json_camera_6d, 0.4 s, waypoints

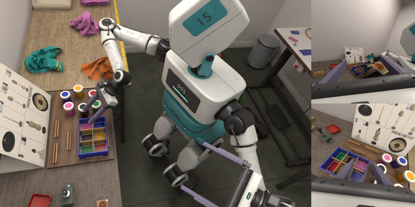R -322 54 1081, -68 66 33, -47 -73 49, 70. L 118 185 656, -85 -43 30, 50 -85 20, 128. Base. Camera 1042, 10 -60 -79
{"right": {"position": [-0.322, 0.054, 1.081], "rotation": [-0.560, -0.177, -0.809, -0.475, -0.732, 0.489], "gripper": 0.070}, "left": {"position": [0.118, 0.185, 0.656], "rotation": [-0.166, -0.320, -0.933, 0.495, -0.845, 0.201], "gripper": 0.128}, "base": [0.000, 0.000, 0.000]}

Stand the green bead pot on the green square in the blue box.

{"right": {"position": [-0.312, -0.012, 1.118], "rotation": [-0.339, 0.093, -0.936, -0.832, -0.493, 0.253], "gripper": 0.070}, "left": {"position": [0.118, 0.185, 0.656], "rotation": [-0.167, -0.320, -0.933, 0.494, -0.846, 0.202], "gripper": 0.128}, "base": [0.000, 0.000, 0.000]}
